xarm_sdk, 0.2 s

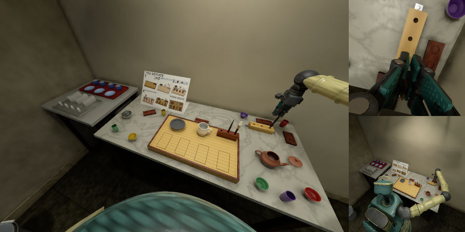R 898 -372 169, 0 0 -100, 100 0 0, 6. Base. Camera 128 31 654, 69 28 -67, 38 -93 0
arm.set_servo_cartesian([898.1, -372.5, 169.0, 179.8, -0.2, 89.8])
arm.set_gripper_position(42)
base.move(0.0, 0.0, 0.0)

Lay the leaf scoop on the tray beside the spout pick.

arm.set_servo_cartesian([892.7, -358.9, 191.8, 180.0, -0.2, 89.8])
arm.set_gripper_position(1)
